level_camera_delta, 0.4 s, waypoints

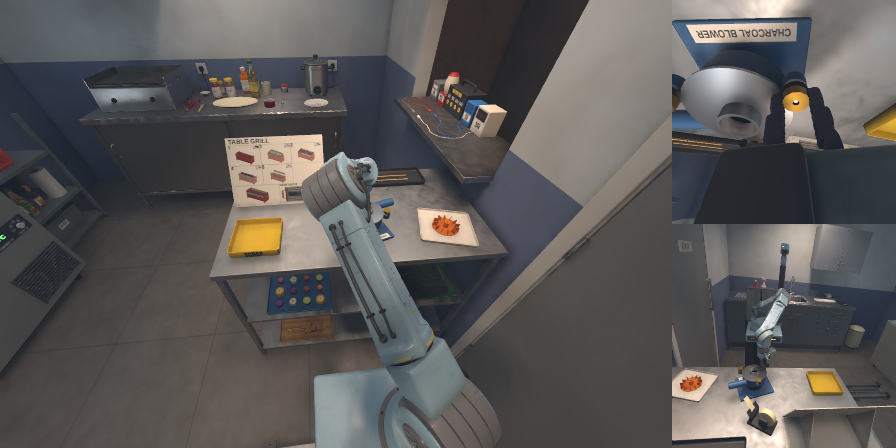R 80 596 642, 0 100 1, -81 0 -58, 24. Base. Head -6 44. Camera 1580, 0 70 72, 100 0 0

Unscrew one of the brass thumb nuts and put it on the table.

R491500505500392499494 B500500500
